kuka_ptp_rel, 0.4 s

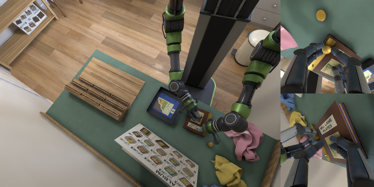R joints -24 -12 75 120 -37 51, 423 49 59, 40 58 -71, -40 -59 -70, 13, tips 0 -16 146, 12 15 147, -12 14 147. L joints -7 -1 85 37 -65 111, 470 112 55, 0 1 -100, 42 -91 0, 18, tips 0 18 146, 12 -16 147, -12 -17 147. Torso joints 789. Base. Camera 677 -95 1011, -29 -23 -93, -36 92 -12

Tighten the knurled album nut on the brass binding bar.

R: GRIP(31.5)
R: SET_index({index_x 0.0, index_y -1.0, index_z 0.0})
L: PTP_REL {A1 0.61, A2 0.93, A3 -0.99, A4 1.46, A5 -3.85, A6 -5.63}
L: GRIP(0.0)
L: SET_thumb({thumb_x 0.0, thumb_y -13.9, thumb_z -6.2})
L: SET_index({index_x 0.0, index_y 10.9, index_z -3.8})
L: SET_middle({middle_x 0.0, middle_y 11.0, middle_z -4.8})
